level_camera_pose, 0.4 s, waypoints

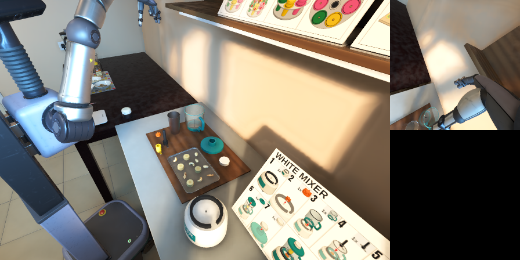R -200 158 953, 0 100 0, 61 0 79, 81, tips 13 -10 103, 20 88 104, 5 89 105, -8 34 56. Base. Camera 726, 0 62 78, 100 1 0
R450539488500600500561500579081t500500500i500500500m500500500r500500500 B500500500

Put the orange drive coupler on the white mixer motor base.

R440552479498600499566502575051t500517501i500481501m500483500
